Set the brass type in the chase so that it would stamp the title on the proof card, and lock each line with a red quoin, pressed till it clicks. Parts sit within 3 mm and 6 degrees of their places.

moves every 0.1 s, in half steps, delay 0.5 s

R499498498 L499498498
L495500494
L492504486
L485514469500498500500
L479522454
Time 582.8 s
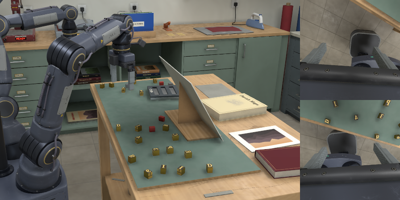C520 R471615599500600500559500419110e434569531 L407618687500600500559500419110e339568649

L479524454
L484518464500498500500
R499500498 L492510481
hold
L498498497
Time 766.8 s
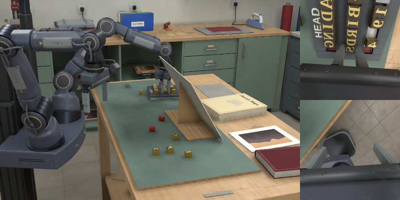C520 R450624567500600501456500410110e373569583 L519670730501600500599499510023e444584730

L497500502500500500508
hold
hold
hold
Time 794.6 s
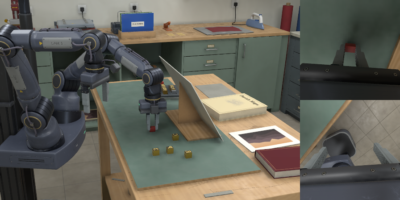C520 R450624566500600501456500410110e373568583 L500673624500600500598500519023e449593680

L499452536500502497500
L496468567
L492478599500502497500
L490484623500502497500e475452592
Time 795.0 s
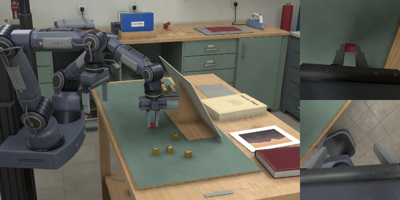C520 R450624566500600501456500410110e373568583 L500668624500600500598500519023e448592680

L483488633
L478488634502504499500
L474488632502504499500
L476490631500504497500
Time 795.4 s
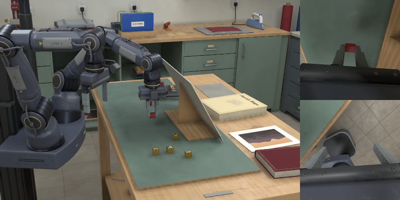C520 R450624566500600501456500410110e373568583 L500659633501600500598499518023e445586685

L477494632500502497500
L480494633500502497500
L483496630502502499500
L490498633503504498500
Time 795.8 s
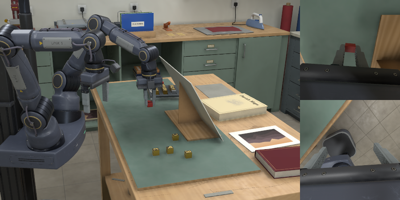C520 R450624567500600501456500410110e373568583 L497657659503600500599497515023e438576705

L499502632502504496500
L516506629
L539512622500502497500
L557516600
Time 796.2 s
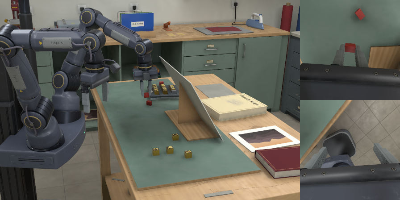C520 R450624567500600501456500410110e373568583 L493656687505600500599495514023e427571721

L565516569500502497500
L552516539
L532516517
L511514505
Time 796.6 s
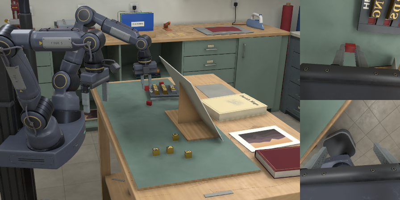C520 R449624567500600501456500410110e373568583 L495657713507600500599493511023e420570731

L503512500
L497510500
L497504500
hold
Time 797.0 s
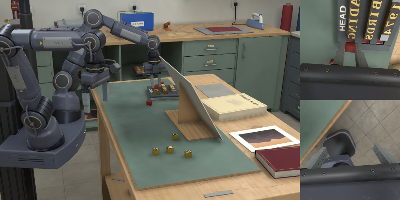C520 R450624567500600500456500410110e373568583 L507661726508600500599492510023e429574732

hold
hold
hold
L499500498
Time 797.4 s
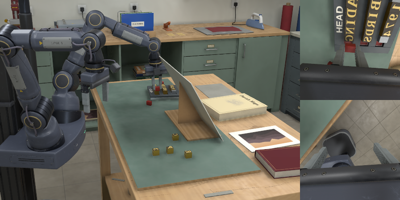C520 R450624567500600500456500410110e373568583 L508663726508600500599492510023e431575732

hold
hold
L497498500
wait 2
L498508501503502500500
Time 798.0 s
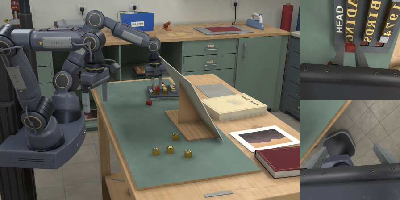C520 R450624567500600500456500410110e373568583 L508663726508600500599492510023e431575732

L498516501504502499500
L497518500504500499500
L497516500
L493512500
L493510500
L496506501498500504500
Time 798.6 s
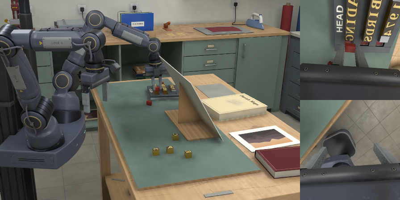C520 R450624567500600500456500410110e373568583 L508664726508600501599492510023e431575731

L498508501499500508500
L500510500499500513500
L500510500498500511500
L500510500499500508500e518514504
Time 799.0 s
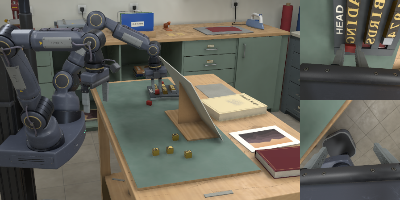C520 R450624567500600500456500410110e373568583 L508667726508600503599491509023e432575731

L498514501
L498518501
L498518501
hold
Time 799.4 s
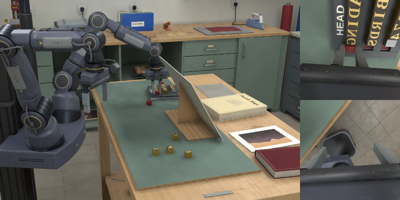C520 R450624567500600500456500410110e373568583 L508669726503600502599496510023e435577730

hold
L498512501
L498508501
L498504501
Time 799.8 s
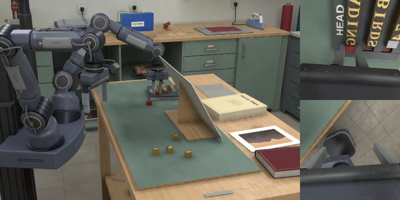C520 R449624567500600501456500410110e373568583 L508670726500600502600500510023e437579731

L498502501
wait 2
L498498501
L497496500
L497494500
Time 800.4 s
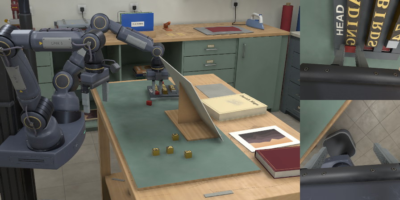C520 R450624567500600501456500410110e373569583 L508670726500600501600500510023e437579731

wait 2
L497500500500500500500
L497508500
L497510500
L497512500
L497508500
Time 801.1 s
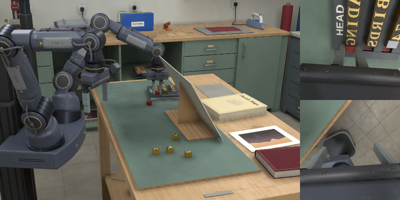C520 R450624567500600500456500410110e373569583 L508670726500600502600500510023e437578731

L497506500500500500510
L497504500500500500509
hold
hold
hold
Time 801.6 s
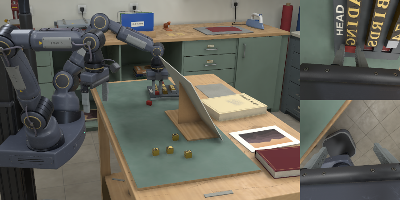C520 R449624567500600501456500410110e373568583 L508670726500600501600500509023e437578731

L498500501
L498498501
L498484501
L498466501500500500508
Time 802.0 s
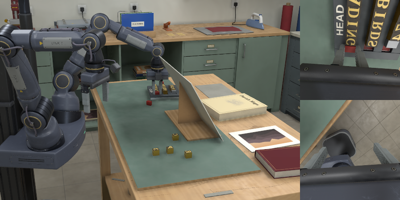C520 R450624567500600500456500410110e373569583 L508670726500600501600500509030e437578731

L496456495500504500500
L493458487500510500500
L481472464500530500500
L470486438499552498500
L459494412497572500500
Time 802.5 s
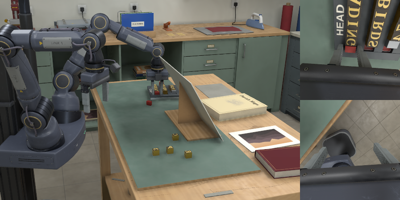C520 R450624567500600500456500410110e373569583 L508669726500600501600500509032e437578731

L457500406498578501500
L463504418498566501500
L474510443500546500500
L486522473500524500500
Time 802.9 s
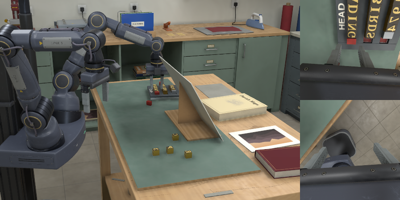C520 R450624567500600500456500410110e373569583 L506662723500600501600500500040e433576731

L493532490
L497528500
L498518501
L498508501
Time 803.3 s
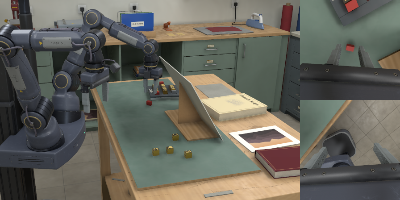C520 R450624567500600501456500410110e373569583 L498662705500600500588500452040e430574729

hold
L498500501
hold
hold
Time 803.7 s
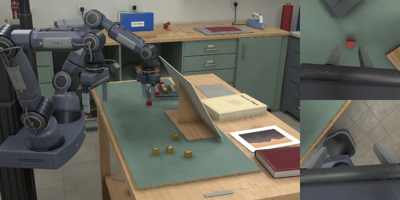C520 R450624567500600501456500410110e373569583 L497667701500600500582500443040e431574728

hold
L500510500500502500500
L499522498
L499524498
L498516501
L498508501
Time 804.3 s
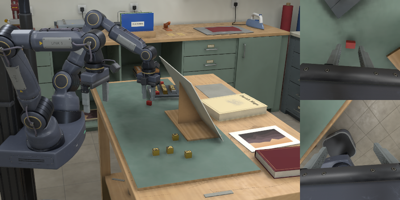C520 R450624567500600501456500410110e373569583 L497668701500600500582500443040e432575728

L498504501500500500460
hold
hold
hold
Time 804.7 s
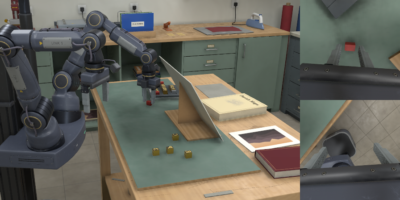C520 R450624567500600501456500410110e373569583 L497672701500600500582500442040e433576728

hold
hold
L498498501
L498488501
